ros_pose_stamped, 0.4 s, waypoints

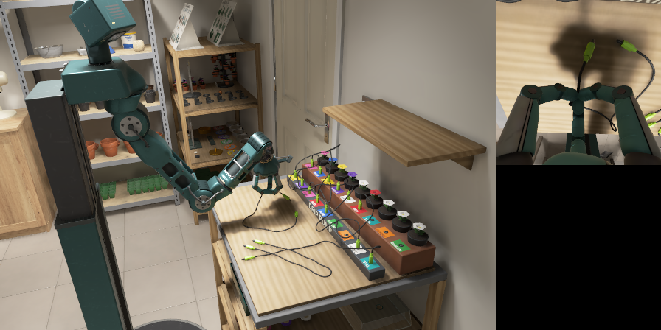R 516 50 75, 5 0 -100, -46 -89 -3, 0, tips 0 -10 137, 7 4 137, -6 3 137. Base. Camera 115 -1185 808, 23 87 -43, 96 -28 -5
pose: {position: {x: 0.5161, y: 0.0498, z: 0.0749}, orientation: {x: -0.971, y: 0.239, z: -0.026, w: 0.007}}
gripper: {position: 0.0000}
thumb: {thumb_x: 0.0000, thumb_y: -0.0095, thumb_z: 0.1368}
index: {index_x: 0.0073, index_y: 0.0042, index_z: 0.1373}
middle: {middle_x: -0.0060, middle_y: 0.0034, middle_z: 0.1366}
base: {forward: 0.0000, left: 0.0000, turn_left: 0.000}

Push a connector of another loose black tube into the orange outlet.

pose: {position: {x: 0.5002, y: 0.0744, z: 0.0472}, orientation: {x: -0.971, y: 0.237, z: -0.026, w: 0.009}}
thumb: {thumb_x: 0.0000, thumb_y: -0.0008, thumb_z: 0.1316}
index: {index_x: -0.0037, index_y: -0.0022, index_z: 0.1289}
middle: {middle_x: 0.0035, middle_y: -0.0021, middle_z: 0.1290}
base: {forward: 0.0003, left: 0.0000, turn_left: 0.000}
